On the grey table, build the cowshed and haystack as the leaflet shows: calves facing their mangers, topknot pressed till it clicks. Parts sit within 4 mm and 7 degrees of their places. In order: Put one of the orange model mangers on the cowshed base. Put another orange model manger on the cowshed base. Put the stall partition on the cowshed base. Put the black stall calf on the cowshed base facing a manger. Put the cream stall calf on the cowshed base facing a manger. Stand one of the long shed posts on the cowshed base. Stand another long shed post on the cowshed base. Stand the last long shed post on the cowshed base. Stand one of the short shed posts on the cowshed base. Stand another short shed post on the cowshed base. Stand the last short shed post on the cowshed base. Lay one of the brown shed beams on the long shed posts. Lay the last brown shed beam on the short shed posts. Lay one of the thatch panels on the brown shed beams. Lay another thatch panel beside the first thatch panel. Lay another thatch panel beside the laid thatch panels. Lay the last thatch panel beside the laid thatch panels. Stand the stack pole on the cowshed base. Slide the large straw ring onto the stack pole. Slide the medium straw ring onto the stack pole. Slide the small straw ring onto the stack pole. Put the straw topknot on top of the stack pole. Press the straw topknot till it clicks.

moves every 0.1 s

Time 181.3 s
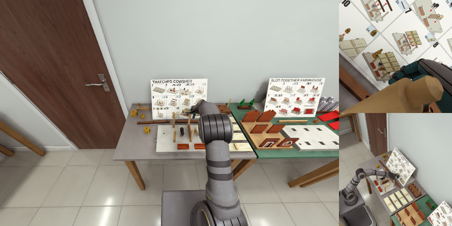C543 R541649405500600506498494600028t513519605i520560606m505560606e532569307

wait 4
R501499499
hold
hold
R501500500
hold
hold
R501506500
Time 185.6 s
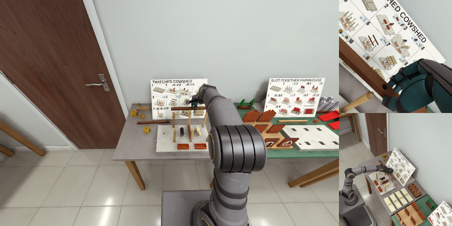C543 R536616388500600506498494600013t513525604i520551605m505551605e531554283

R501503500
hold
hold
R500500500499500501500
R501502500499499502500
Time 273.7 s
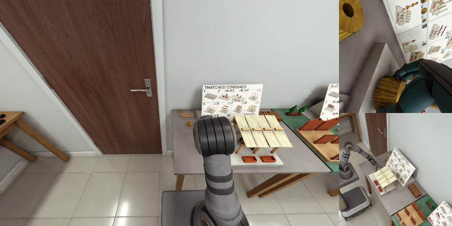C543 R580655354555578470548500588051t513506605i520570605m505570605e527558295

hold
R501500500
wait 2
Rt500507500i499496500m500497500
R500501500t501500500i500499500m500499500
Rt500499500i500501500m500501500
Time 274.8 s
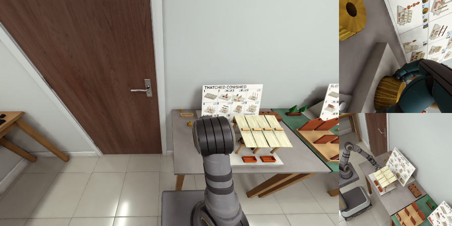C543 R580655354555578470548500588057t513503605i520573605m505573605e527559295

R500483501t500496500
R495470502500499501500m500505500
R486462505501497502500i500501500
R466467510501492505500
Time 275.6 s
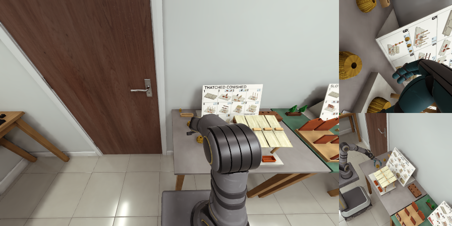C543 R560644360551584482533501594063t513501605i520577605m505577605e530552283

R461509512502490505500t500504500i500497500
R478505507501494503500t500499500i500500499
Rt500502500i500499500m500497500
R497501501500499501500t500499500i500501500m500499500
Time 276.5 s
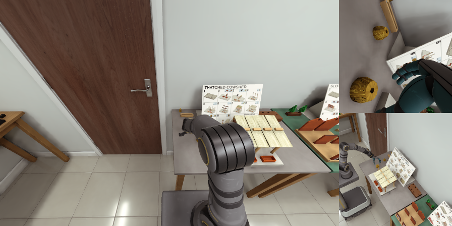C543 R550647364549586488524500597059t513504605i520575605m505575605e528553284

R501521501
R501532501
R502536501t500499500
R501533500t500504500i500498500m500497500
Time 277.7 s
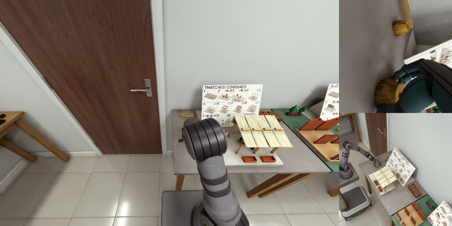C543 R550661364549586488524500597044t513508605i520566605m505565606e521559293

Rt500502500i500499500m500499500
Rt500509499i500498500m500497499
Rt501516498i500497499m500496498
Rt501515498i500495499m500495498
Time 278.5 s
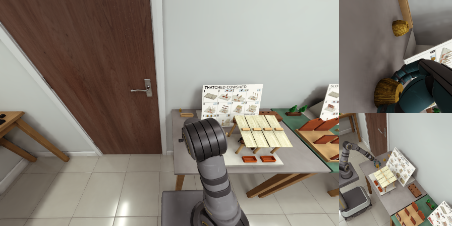C543 R550661364549586488524500597041t513510604i520565605m505563605e521559293

R500491500
R501480500
R506461499500501500500
R513445497500503500500
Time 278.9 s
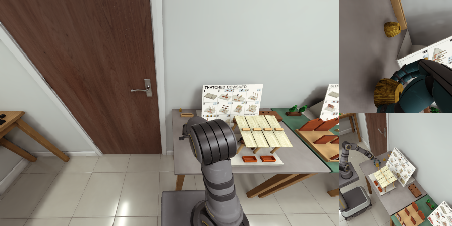C543 R551654364549586488525500597041t513510604i520565605m505563605e524557290

R525435493500506500500
R537434488500509501500
R548438485500512500500
R556443483500514500500
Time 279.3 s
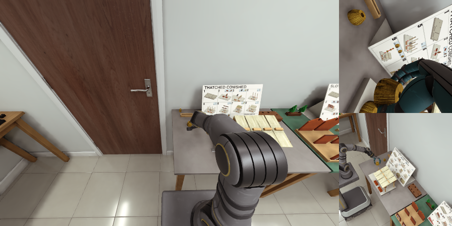C543 R563632360547587483534500594041t513510604i520565605m505563605e535550277

R560449482499515499500
R558458482499514499500
R543479487499511499500
R525499493
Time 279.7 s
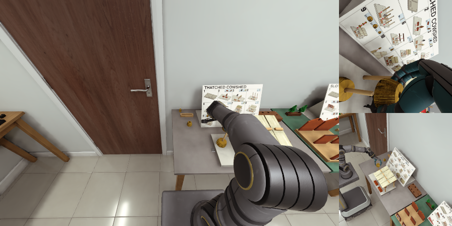C543 R580621355544587476547500588041t513510604i520565605m505563605e540549270

R510508498
R503507500
R501503500
hold
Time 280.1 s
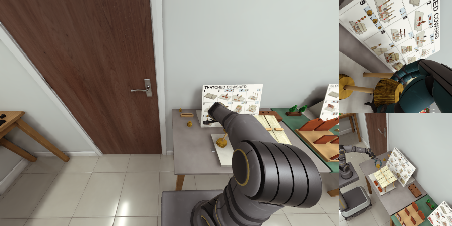C543 R581623354544586475549500587041t513510604i520565605m505563605e540549271

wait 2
R500501501
R500504501
R500506501
R500507501
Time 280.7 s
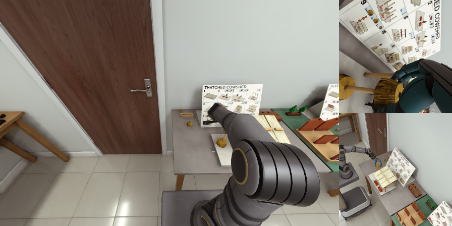C543 R581624354544586475549500587041t513510604i520565605m505563605e540549271

R500507501
R500507501
R500507500
R501507500
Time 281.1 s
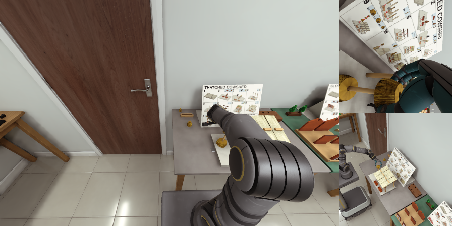C543 R581626354544586475549500587041t513510604i520565605m505563605e539549272

R501507500
R501506500
R500506500
R500506501
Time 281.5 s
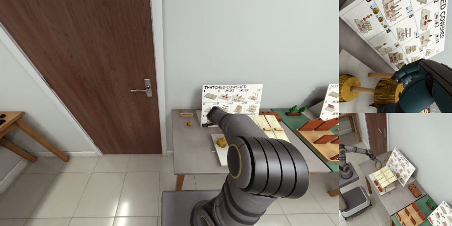C543 R581628354544586475549500587041t513510604i520565605m505563605e539549273

R501506501
hold
hold
hold
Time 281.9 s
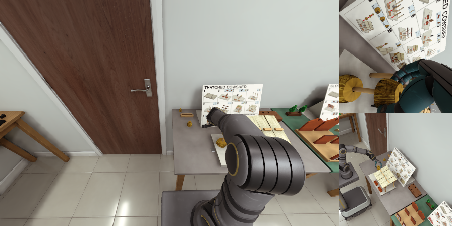C543 R581630354544586475549500587041t513510604i520565605m505563605e538549274

hold
R500506500
R500514500
R500524500
R500531501
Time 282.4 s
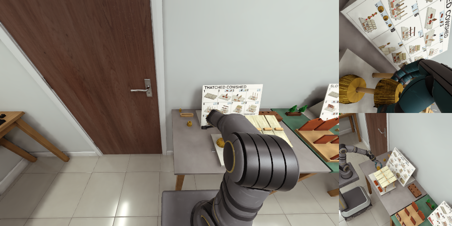C543 R581633354544586475549500587041t513510604i520565605m505563605e538550276

R501535500
R501535500
R501529500
R500520500
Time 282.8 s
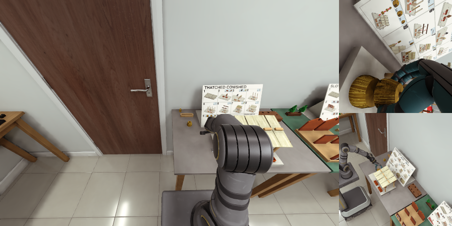C543 R581644354544586475549500587041t513510604i520565605m505563605e534552284

R500511501
hold
hold
hold
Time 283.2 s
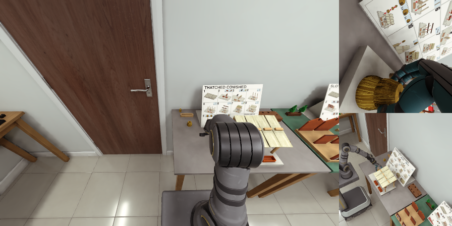C543 R581647354544586475549500587041t513510604i520565605m505563605e534553286

hold
R500500500t500507499i499496499m500497499
R500501500500500499500t500499500i500499500m500499500
R500500500i500501500m500501500
Rt500499500i500502500m500502500
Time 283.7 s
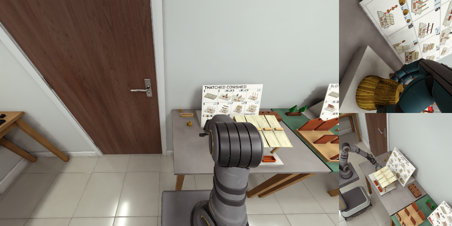C543 R581647354545586475549500587045t513508604i520566605m505564605e533553286

R501498500t500499500i500503500m500503500
R501496501t500498500i500503500m500503500
R501491501t500494500i500507500m500509500
R500485501t500496500
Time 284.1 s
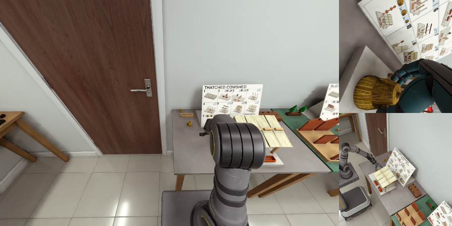C543 R581646354545586475549500587053t513505604i520571605m505570605e534553285

R498473502500499501500t500498500
R493465507500498503500t500505500i500497500m500497500
R480472521501494509500t500504500i500498500m500498500
R465486536501489514500t500508500i500496500m500496500
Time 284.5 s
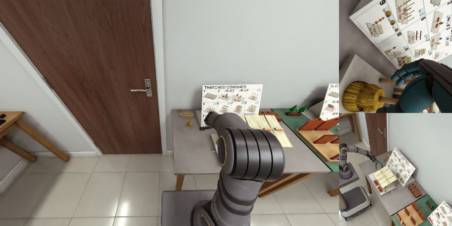C542 R577636358541588477545502589052t513507604i520571605m505571605e536551280

R454499548502485518500t500501500i500499500m500499500
R450504553503483519500t500505500i500497500m500497500
R449506554504482520500t500499500i500499500m500499500
R449506554505482520500t501500500
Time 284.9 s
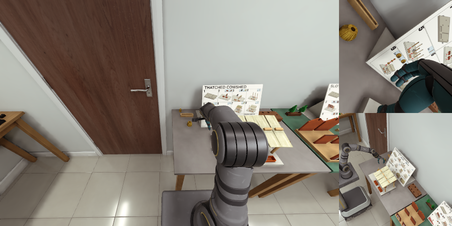C543 R561638375525596486527507596046t513510604i520569605m505569605e535553286

R448507554506482519500t500499500
R449507553507482519500
R451509551508482518500
R456511546508484516500
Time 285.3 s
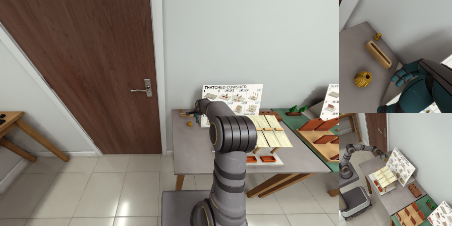C543 R543640392507600496506504600047t513510604i520569605m505569605e538558296

R470515532506489511500
R484518517
R494515506
hold
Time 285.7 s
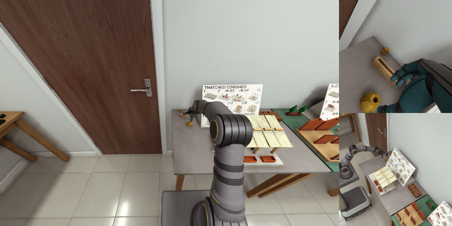C543 R538646398500600500499500600047t513510604i520569605m505569605e542563302

hold
R501501500
hold
hold
R501507500
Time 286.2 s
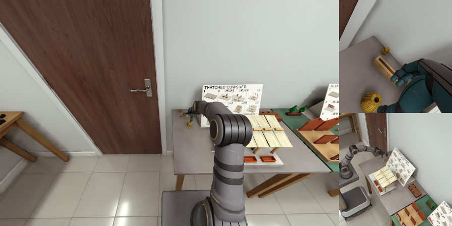C543 R537646398500600500499500600047t513510604i520569605m505569605e541563303

R501516499
R501528499
R501535499t500502500i500498500m500497500
R501535499t500504500m500498500
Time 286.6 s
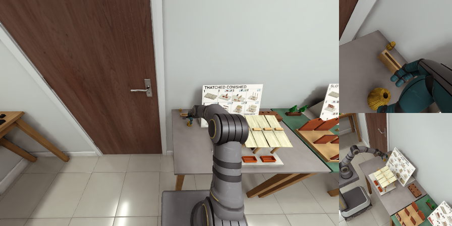C543 R537655398500600500499500600045t513510604i520568605m505568605e541565305

R501529499t500502500m500498500
R500518499t500505500i500495500m500495500
R500509500i500495500
Rt500504500i500495500m500495500
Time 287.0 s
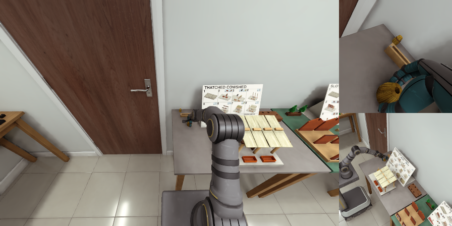C543 R537661398500600500499500600036t513515605i520563605m505563605e541568308

Rt500504500i500495500m500495500
Rt500504500i500495500m500495500
Rt499500500i500499500m500499500
Rt500506499i500498499m500498499
Rt501512498i499496499m500496498
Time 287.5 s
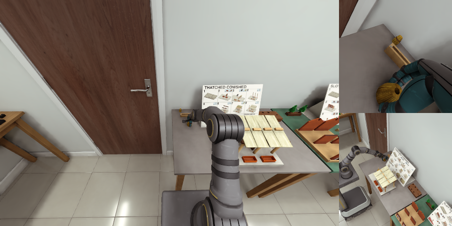C543 R537661398500600500499500600033t513515605i520561605m505561605e541568308

Rt501515497i499494499m500494498
hold
Rt501514497i499492499m500493498
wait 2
R501493500
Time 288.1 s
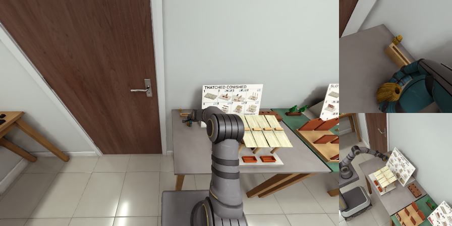C543 R537661398500600500499500600031t513517604i520561606m505561605e541568308

R502483498
R510470490
R521459480
R533455468499500500500
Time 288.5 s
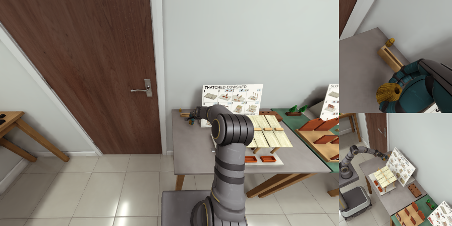C543 R542652394500600500499500600031t513517604i520560606m505561605e544564303

R541456459
R545459454
R547460452
R548461452
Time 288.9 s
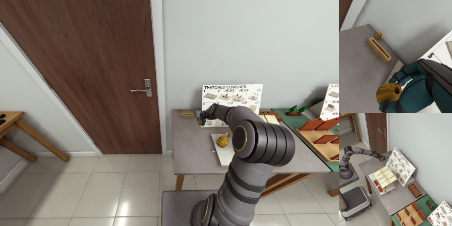C543 R555638380500600500499500600031t513517604i520560606m505561605e549554287

R548461451498500500500
R548462451
R548463451
R547467452
